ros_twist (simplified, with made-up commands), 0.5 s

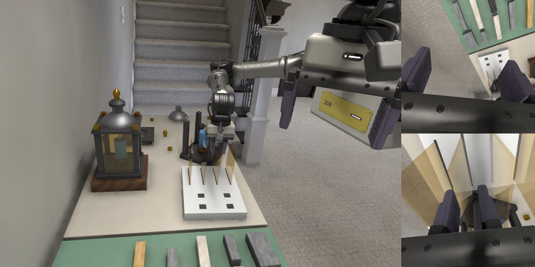R 435 -149 149, 0 0 -100, 99 -17 0, 28. L 498 383 483, 0 0 -100, 77 -64 0, 94. Base. Camera 741 629 603, -26 -86 -43, -96 26 7

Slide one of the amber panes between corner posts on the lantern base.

right_twist: {linear: {x: -0.001, y: 0.000, z: -0.010}, angular: {x: 0.00, y: 0.00, z: 0.00}}
right_gripper: {position: 0.000}
left_twist: {linear: {x: 0.000, y: 0.000, z: 0.000}, angular: {x: 0.00, y: 0.00, z: 0.00}}
left_gripper: {position: 0.094}
cmd_vel: {linear: {x: 0.000, y: 0.000}, angular: {z: 0.000}}
